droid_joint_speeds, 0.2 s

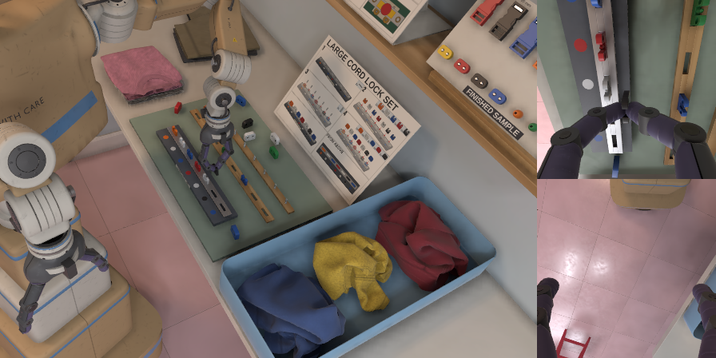R joints 121 11 -102 91 -84 29 78, 388 -130 350, 0 0 -100, 0 100 0, 126, tips 0 -74 146, 0 74 147. L joints 72 87 -108 126 -52 -21 11, 219 429 85, 10 -6 -99, 34 94 -3, 0, tips 0 7 145, 0 -8 146. Torso joints 557. Base. Camera 812 -316 1153, -33 57 -75, 77 63 14

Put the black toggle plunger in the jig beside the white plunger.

[0.00, 0.00, 0.00, 0.01, 0.00, -0.01, 0.01, 0.00, 0.000, 0.000, 0.000, 0.000, 0.000, 0.000, 0.44, -0.60, -0.52, -0.08, 0.13, -0.17, 0.46, 1.00, 0.000, 0.000, 0.000, 0.000, 0.000, 0.000, 0.003, 0.000, 0.000, 0.00]
